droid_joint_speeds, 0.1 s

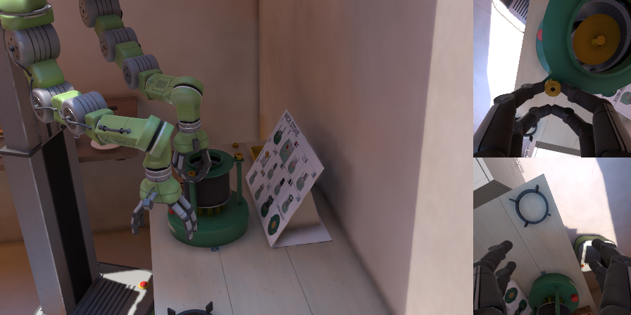R joints 31 24 60 20 133 130 -81, 551 -481 248, 0 0 -100, -100 -5 0, 119, tips 19 -67 146, 18 68 147, -18 67 147, -18 -68 147. L joints -43 59 5 39 134 128 37, 536 -222 245, 0 0 -100, 77 64 0, 18, tips 18 18 147, 18 -17 146, -18 -6 142, -18 5 142. Torso joints 814. Base. Camera 1012 -1473 1034, -23 84 -48, 97 25 -2

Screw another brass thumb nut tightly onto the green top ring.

[0.00, -0.02, -0.03, 0.03, 0.03, -0.04, 0.03, 0.05, 0.000, 0.000, 0.000, 0.000, 0.000, 0.000, 0.000, 0.000, 0.000, 0.000, 0.000, 0.000, -0.05, -0.13, 0.05, 0.12, -0.07, 0.08, -2.11, 0.97, 0.000, 0.000, 0.000, 0.000, 0.000, 0.000, 0.000, 0.000, 0.000, 0.000, 0.000, 0.000, 0.018, 0.000, 0.000, 0.00]
